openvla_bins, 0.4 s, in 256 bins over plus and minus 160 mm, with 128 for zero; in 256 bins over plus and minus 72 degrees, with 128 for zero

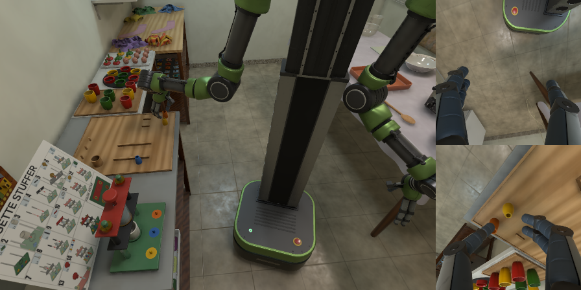R -278 -167 1205, -12 63 77, -59 58 -57, 46, tips 0 -32 146, 12 31 147, -12 30 147. L 683 230 917, 2 71 70, 26 -68 69, 126, tips 0 75 145, 12 -74 147, -12 -74 147. Base. Camera 809, -2 -71 -70

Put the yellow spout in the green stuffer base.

128 129 129 128 128 128 86 128 131 127 128 126 128 128 127 128 128 128 128 128 128 128 255 128 128 128 128 128 128 128 128 128 128 128 128
